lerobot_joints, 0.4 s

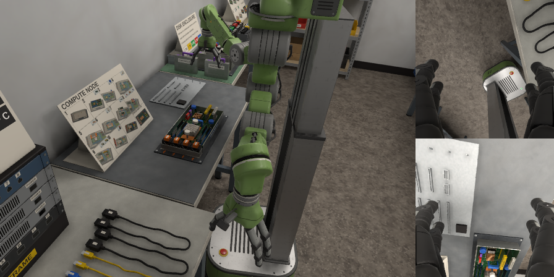R joints 50 -19 80 55 115 155 -113, 340 -501 181, 1 0 -100, -100 5 -1, 126, tips 18 -74 146, 18 74 146, -18 74 146, -18 -74 147. L joints 85 -15 76 55 68 -157 127, 115 606 180, 0 0 -100, 81 -58 0, 126, tips 18 74 147, 18 -74 147, -18 -74 147, -18 74 147. Torso joints 757. Base. Camera 157 1145 863, 8 -81 -58, -99 -12 4
{"right_j1.pos": 49.8, "right_j2.pos": -19.4, "right_j3.pos": 79.9, "right_j4.pos": 55.1, "right_j5.pos": 114.5, "right_j6.pos": 154.9, "right_j7.pos": -112.8, "right_grip.pos": 100, "right_thumb_x.pos": 18.1, "right_thumb_y.pos": -74.4, "right_thumb_z.pos": 146.2, "right_index_x.pos": 18.4, "right_index_y.pos": 73.9, "right_index_z.pos": 146.2, "right_middle_x.pos": -18.4, "right_middle_y.pos": 74.0, "right_middle_z.pos": 146.3, "right_ring_x.pos": -18.4, "right_ring_y.pos": -74.2, "right_ring_z.pos": 146.8, "left_j1.pos": 85.4, "left_j2.pos": -15.1, "left_j3.pos": 75.8, "left_j4.pos": 55.2, "left_j5.pos": 68.0, "left_j6.pos": -156.9, "left_j7.pos": 126.9, "left_grip.pos": 100, "left_thumb_x.pos": 18.4, "left_thumb_y.pos": 74.0, "left_thumb_z.pos": 146.6, "left_index_x.pos": 18.4, "left_index_y.pos": -74.1, "left_index_z.pos": 146.5, "left_middle_x.pos": -18.4, "left_middle_y.pos": -74.1, "left_middle_z.pos": 146.5, "left_ring_x.pos": -18.4, "left_ring_y.pos": 74.1, "left_ring_z.pos": 146.5, "t1.pos": 757.0, "forward.pos": 0.0, "left.pos": 0.0, "turn_left.pos": 0.0}

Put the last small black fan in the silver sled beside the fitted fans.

{"right_j1.pos": 64.4, "right_j2.pos": -19.6, "right_j3.pos": 80.2, "right_j4.pos": 54.7, "right_j5.pos": 114.5, "right_j6.pos": 154.6, "right_j7.pos": -112.7, "right_grip.pos": 100, "right_thumb_x.pos": 18.2, "right_thumb_y.pos": -74.3, "right_thumb_z.pos": 146.2, "right_index_x.pos": 18.4, "right_index_y.pos": 73.8, "right_index_z.pos": 146.3, "right_middle_x.pos": -18.4, "right_middle_y.pos": 73.9, "right_middle_z.pos": 146.4, "right_ring_x.pos": -18.4, "right_ring_y.pos": -74.1, "right_ring_z.pos": 146.9, "left_j1.pos": 85.4, "left_j2.pos": -15.1, "left_j3.pos": 75.8, "left_j4.pos": 55.3, "left_j5.pos": 68.0, "left_j6.pos": -156.9, "left_j7.pos": 126.9, "left_grip.pos": 100, "left_thumb_x.pos": 18.4, "left_thumb_y.pos": 74.0, "left_thumb_z.pos": 146.6, "left_index_x.pos": 18.4, "left_index_y.pos": -74.1, "left_index_z.pos": 146.5, "left_middle_x.pos": -18.4, "left_middle_y.pos": -74.1, "left_middle_z.pos": 146.5, "left_ring_x.pos": -18.4, "left_ring_y.pos": 74.1, "left_ring_z.pos": 146.5, "t1.pos": 757.0, "forward.pos": 0.0, "left.pos": 0.0, "turn_left.pos": 0.0}
